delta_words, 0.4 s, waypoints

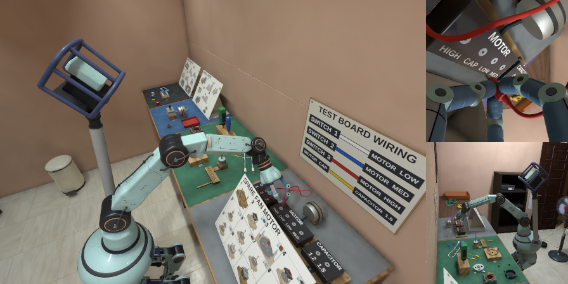R 229 767 595, 40 72 -57, 54 -68 -49, 7, tips 0 -10 142, 12 4 143, -12 4 143. Base. Camera 899, -5 59 80, 100 9 0

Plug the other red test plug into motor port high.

R left 2 down 24 away 20 tipaway 2 ccw 1 tipright 6 close 7t500501500i490499496m510499496 B500500500
